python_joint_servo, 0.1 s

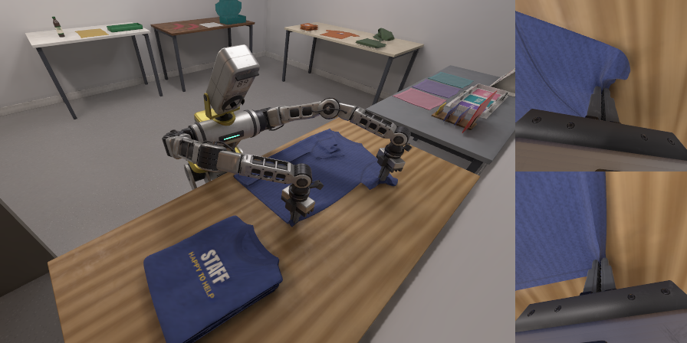R joints 111 -7 -115 54 -57 81 -47, 517 49 823, 2 0 -100, 98 18 2, 4. L joints -59 145 5 38 158 -78 -134, 532 520 831, 2 0 -100, 94 -33 2, 3. Torso joints 211. Base. Camera 925 -372 1540, -64 40 -65, 51 86 2
right.servo_j([1.936, -0.115, -2.011, 0.936, -1.002, 1.418, -0.821])
right.gripper.move(0.004)
left.servo_j([-1.031, 2.525, 0.096, 0.663, 2.753, -1.368, -2.332])
left.gripper.move(0.003)
torso.move(0.211)
base.move(0.000, 0.000, 0.000)

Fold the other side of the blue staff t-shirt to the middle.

right.servo_j([1.974, -0.092, -2.003, 0.989, -1.003, 1.411, -0.794])
right.gripper.move(0.001)
left.servo_j([-0.926, 2.490, 0.130, 0.754, 2.660, -1.365, -2.265])
left.gripper.move(0.001)
torso.move(0.210)
